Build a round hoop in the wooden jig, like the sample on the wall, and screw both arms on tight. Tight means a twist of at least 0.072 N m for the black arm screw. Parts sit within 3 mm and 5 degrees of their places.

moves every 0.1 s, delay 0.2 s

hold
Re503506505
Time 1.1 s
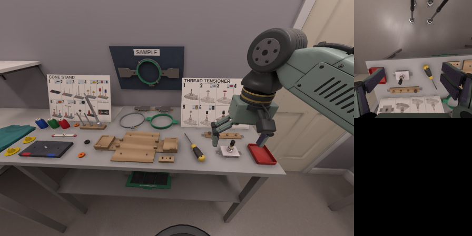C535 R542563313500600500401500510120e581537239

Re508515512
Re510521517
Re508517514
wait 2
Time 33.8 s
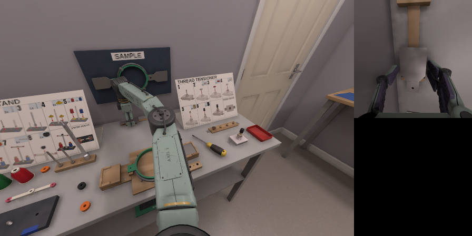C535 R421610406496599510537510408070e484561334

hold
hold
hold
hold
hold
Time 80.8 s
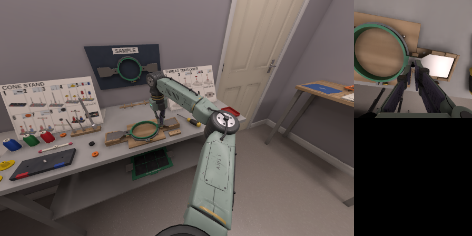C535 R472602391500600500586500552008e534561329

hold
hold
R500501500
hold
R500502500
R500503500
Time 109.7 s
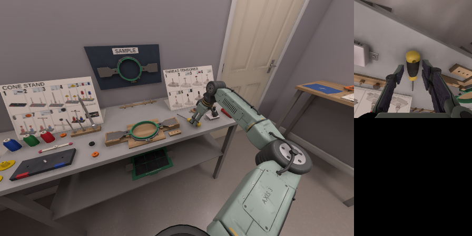C535 R527607401475594524431500428043e570568302

hold
R500500500
R500500500500500500460
R500500500500500500460
R500500500500500500460
R500500500500500500461
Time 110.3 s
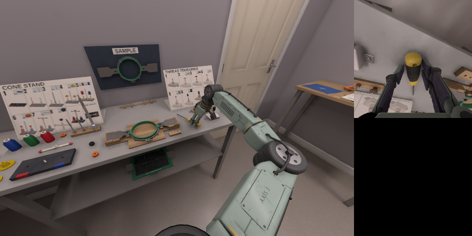C535 R526611402476594524430500428043e570570303

hold
hold
hold
hold
hold
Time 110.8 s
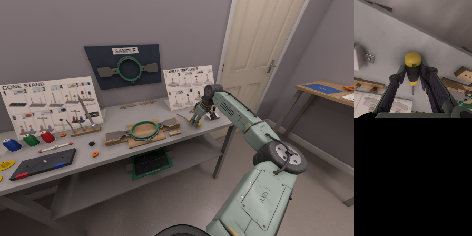C535 R526611402476594524430500428033e570570303

hold
R498486500e499489499
R497471499499499500500
R493455498497497497500
R488448497494493493500
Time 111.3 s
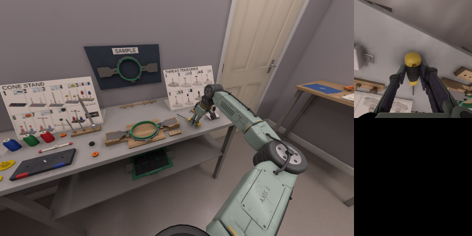C535 R526609401476594524430500428032e570569303

R484450495491485488500e466459523
R482457494490477485500e458460526
R481464495491472484500e456467525
R481470495492470483500e458474521
R482476495495470482500e464477516
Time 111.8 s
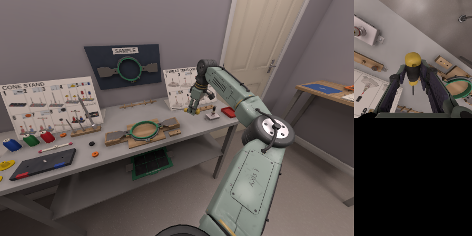C535 R520585399487599509447501415032e556551312

R483479496497471482500e470480509
R482481496498470482500e476482504
R482483496500471483500e483483501
R482484496502470483500e490484497
R482485496504471484500e496485494
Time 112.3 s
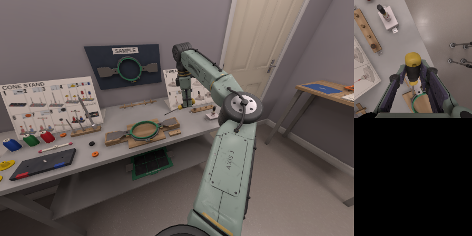C535 R510572397518598501499501400032e538539320

R482487497506470484500e502485490
R482489497507471485500e506486488
R481490497508470486500e511494490
R480490497510470487500e517502491
R480492498512470489500e522510493
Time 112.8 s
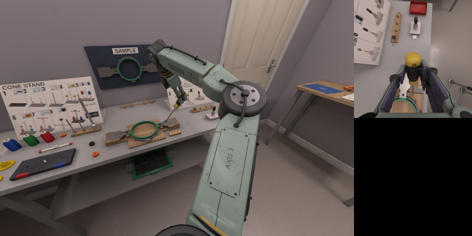C535 R501565395540588525551501414032e537531316

R479493498513470490500e525514493
R478494497514470491500e527521494
R478494497515470493500e529526493
R478496497515470495500e531526489
R477498497516470496500e532524485
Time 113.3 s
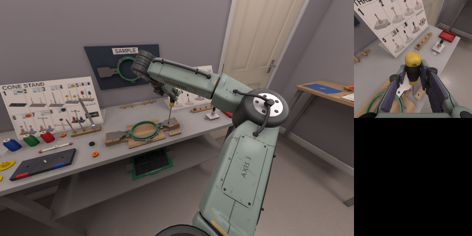C535 R490561394532569565589501454032e548537312

R474501496517469498500
R473504495516471500500
R475508495511479501500
R479511495506488501500
R487508497
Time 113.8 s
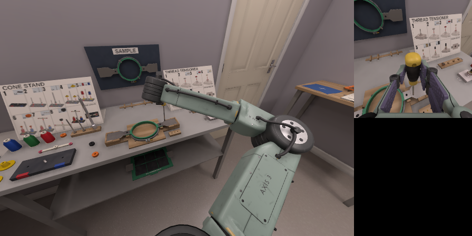C535 R476561391490543590599501511032e565554305

hold
R500501500500500500500
hold
hold
R501505501500498500500
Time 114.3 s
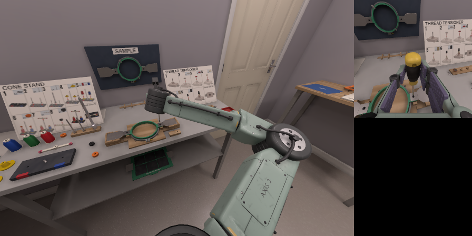C535 R471563390483539590598501518032e565556305

R501509501500496500500
R501509500
R500507500500498500500
R500506500
R500505500500501500500
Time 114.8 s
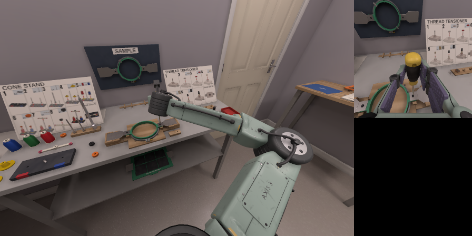C535 R471566390480539590598501522032e567559304

R500504500500504500500
R499503500500508500500
R499503501500513500500
R499503501499516500500
R498503501499518500500
